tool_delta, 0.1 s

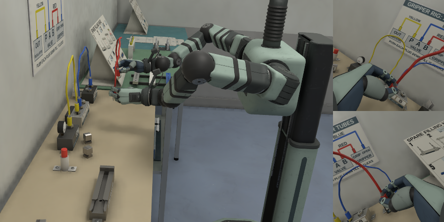R -168 483 1568, -56 19 -81, -83 -9 55, 8, tips 13 29 104, 19 49 106, 5 50 105, -8 36 47. L -153 482 1314, -64 16 75, 76 4 65, 8, tips 12 -27 105, 21 -45 106, 6 -49 106, -8 -36 47. Base. Camera 621, 3 39 92, 100 -7 0

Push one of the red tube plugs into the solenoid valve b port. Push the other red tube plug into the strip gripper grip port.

R501513509483504507492t502519493i499491497m499491496r500500500 L507505543514506495492t502482494i497509496m498508496r500500500 B500500500
